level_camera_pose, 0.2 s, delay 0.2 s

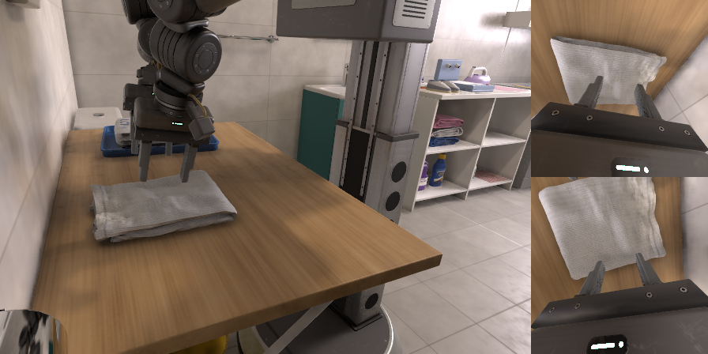R -218 216 659, -2 95 -30, -90 -15 -42, 54. L -158 215 531, -25 95 17, -89 -15 -42, 56. Base. Camera 318, 2 37 93, 100 -5 0
R445554415498595470410485458054 L460554383475595517411485458056 B500500500

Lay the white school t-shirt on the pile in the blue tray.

R455554419500596472410488458060 L470554387479596519410488457056
